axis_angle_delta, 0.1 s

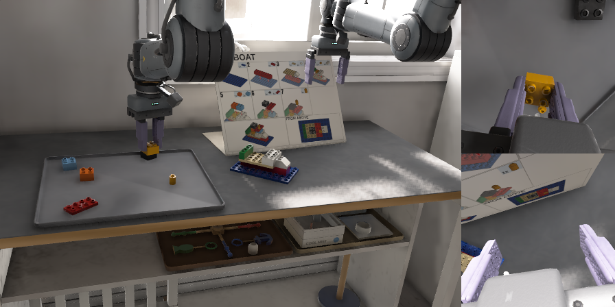R 486 -246 210, 0 0 -100, 0 -100 0, 94. L 357 281 86, 0 1 -100, 35 -94 -1, 30. Base. Camera -666 417 486, 88 -30 -38, -30 -95 6

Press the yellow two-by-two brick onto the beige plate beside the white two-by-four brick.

right position: 0.0 0.0 0.0
left position: -0.2 -5.4 0.3; rotation: -0.05 -0.02 1.00 6.0; gripper: 0.0
base: 0.0 0.0 0.0
